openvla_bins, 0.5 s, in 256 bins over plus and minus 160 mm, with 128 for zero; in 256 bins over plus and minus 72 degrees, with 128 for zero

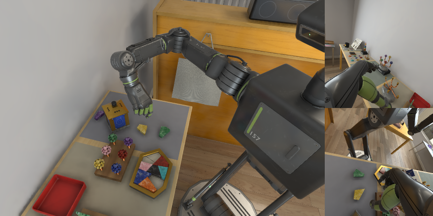R -85 9 799, -16 58 80, 69 64 -33, 37, tips 15 11 124, 16 82 125, 6 44 74, -10 40 66, -21 39 60. L 66 286 296, -79 14 60, 50 -42 76, 96, tips 15 12 123, 21 -106 124, 4 -106 125, -13 -107 122, -28 -104 102. Base. Camera 755, 3 -70 -72

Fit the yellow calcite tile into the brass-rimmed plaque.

122 160 188 143 131 96 98 128 128 128 128 128 128 128 128 128 128 128 128 128 128 128 128 128 128 128 128 128 255 128 128 128 128 128 128 128 128 128 128 128 128 128 128 128 128 128 128
